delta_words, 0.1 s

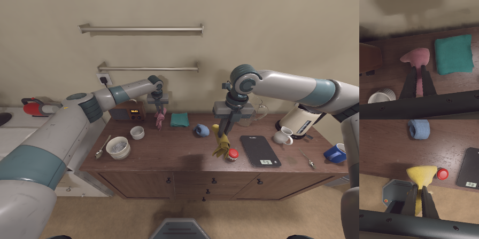R 192 423 339, 0 100 0, 100 0 1, 13. L -134 565 654, 0 98 21, 100 0 1, 13. Base. Head 0 44. Camera 790, 0 70 72, 100 0 0

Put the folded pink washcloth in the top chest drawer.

R left 2 up 3 close 4 L left 11 up 30 near 23 tipaway 0 close 4 B500500500
